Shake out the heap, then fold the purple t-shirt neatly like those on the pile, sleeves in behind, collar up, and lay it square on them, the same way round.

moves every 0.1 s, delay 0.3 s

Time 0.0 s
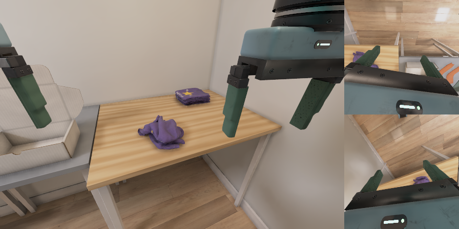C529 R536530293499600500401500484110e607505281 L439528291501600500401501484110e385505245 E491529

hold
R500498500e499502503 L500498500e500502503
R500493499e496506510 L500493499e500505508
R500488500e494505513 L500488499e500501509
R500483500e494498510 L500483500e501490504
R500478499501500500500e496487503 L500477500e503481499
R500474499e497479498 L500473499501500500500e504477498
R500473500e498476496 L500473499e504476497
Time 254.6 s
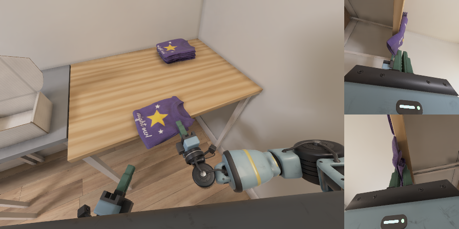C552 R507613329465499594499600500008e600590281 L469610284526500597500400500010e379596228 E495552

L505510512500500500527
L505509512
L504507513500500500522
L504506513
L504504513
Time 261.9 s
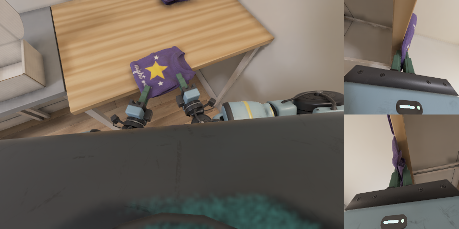C568 R507609334465499594499600500008e600585286 L479609320525500597500400500008e391594251 E495569

E497424
E498451
hold
hold
hold
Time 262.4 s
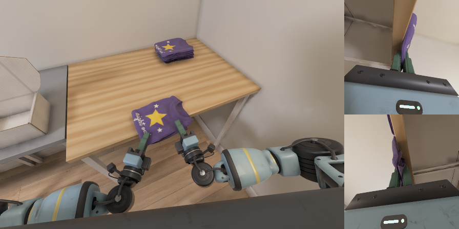C550 R505614329464499593499600500008e599590282 L478614314524500597500400500008e391600244 E494550

hold
hold
hold
R500500500498500499500 L500497500499500500500
R500497500497500498500 L500494501498501499500
R499494501497500498500 L499492501498501499500
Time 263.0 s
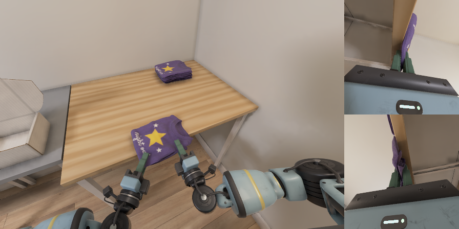C545 R505616328464499593499600500008e599592281 L478616313523500597500400500008e391601243 E494545

R499491502497500499500e501492506 L499490501497500499500
R500488502497500499500 L499488502
R500487502497500499500 L499487502498500499500
R499486502498501499500 L499487502497500499500
R498486502498501498500 L499486502497500499500
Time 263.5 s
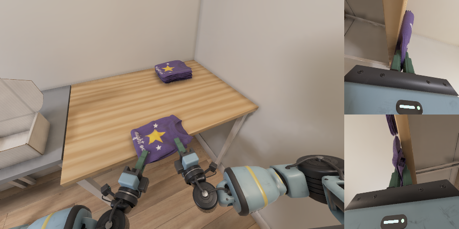C545 R505613328464504593501600496008e599590282 L478613313524503597498400504008e390600243 E494545

R498487502497500498500 L499486502498500499500
R499487503497500499500 L499486503498500499500
R499487504497500499500 L499486504497500498500
R498487505496500498500e500488508 L498486504496500498500
R497486506496500498500e499487509 L497486505496500498500
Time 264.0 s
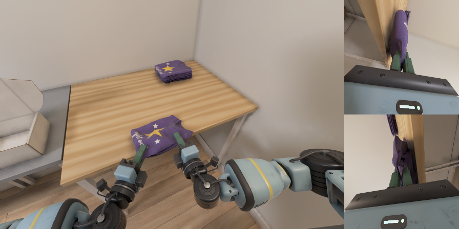C545 R504605329464510593504599491008e600586285 L477605314524507597496400509008e388598245 E494545

R497486507495500498500e498487509 L496486507496500498500
R497486509495500498500 L496485509495500498500
R496484510496500498500 L496484510495500498500e496486512
R495485510496500498500 L496484510496500499500e496485511
R495486510495500498500 L496485510496500499500e496487509
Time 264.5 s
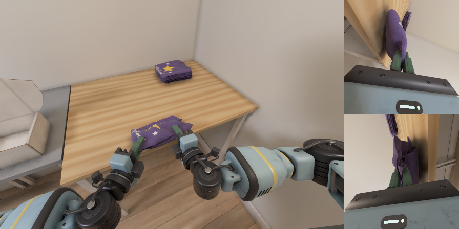C545 R503598333465518592507598483008e599580289 L476597317525514596493402516008e387594249 E494545

R496486510495500498500 L495486510496500498500e496487508
R497487510496500498500 L496487510496500498500
R496487511497500498500 L496486511496500498500
R496486512497500499500 L496486511497500498500
R497486512497500499500 L496486512497500499500
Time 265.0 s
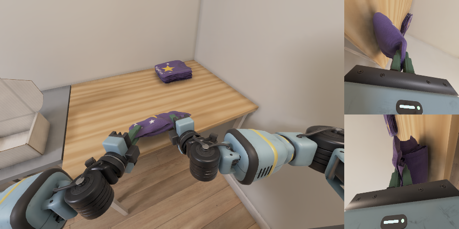C545 R501590338465526590510597476008e597573293 L474589322525520595490403523008e385586254 E494545

R498486513497500499500 L497486513497500499500
R498487514497500498500 L498485515497500499500
R498487515497500498500 L498487514497500499500
R498487515497500499500 L498487514497500498500
R499488514497500499500 L499488513
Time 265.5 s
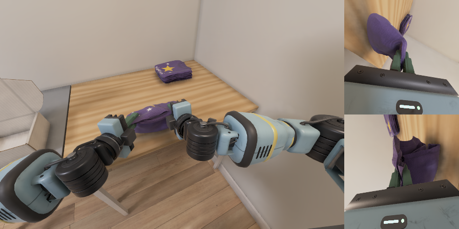C545 R499582345466532588513595470008e595567296 L472581330526526593487405530008e384580259 E494545

R500489513497500498500 L499488513498500499500
R499491511497500499500 L499490512497500499500
R499492510497500499500e499489503 L499491510497500499500
R500494507497500498500e498489503 L499493507497500499500
R500497504498500499500e499493502 L500496504498500499500
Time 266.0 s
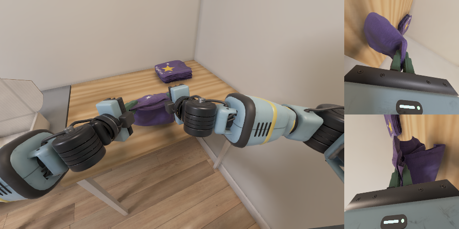C545 R498576352467538586516592465008e594561299 L471574337526529592485407534008e384575263 E494545

hold
hold
hold
hold
hold
